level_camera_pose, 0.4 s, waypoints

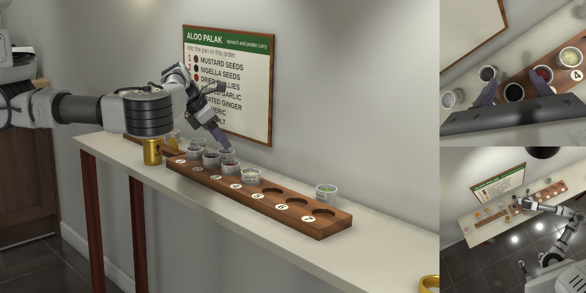R 5 435 1406, 53 83 17, 30 0 -95, 68. Camera 536, 0 31 95, 100 0 0
R501609602553583517530500405068

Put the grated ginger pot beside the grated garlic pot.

R481609636546582535560501420068
